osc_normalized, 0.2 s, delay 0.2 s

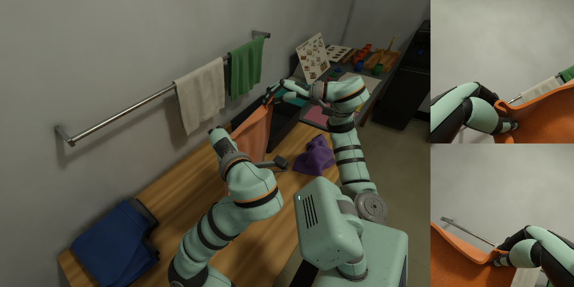R 491 -171 1292, 62 44 -65, 74 -4 67, 0, tips 12 39 105, 19 46 106, 5 50 108. L 503 34 1294, 56 -50 -66, -74 6 -67, 0, tips 17 -25 106, 17 -37 95, 4 -34 90. Base. Camera 236 317 1644, 52 -52 -68, -76 -65 -9

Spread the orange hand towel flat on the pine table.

[0.022, 0.035, -0.003, -0.009, 0.005, 0.000, 1.00, 0.000, 0.000, 0.000, 0.000, 0.000, 0.000, 0.000, 0.000, 0.000, 0.022, 0.035, -0.010, -0.004, 0.004, 0.000, 1.00, 0.000, 0.000, 0.000, 0.000, 0.000, 0.000, 0.000, 0.000, 0.000, -0.062, -0.056, -0.003]
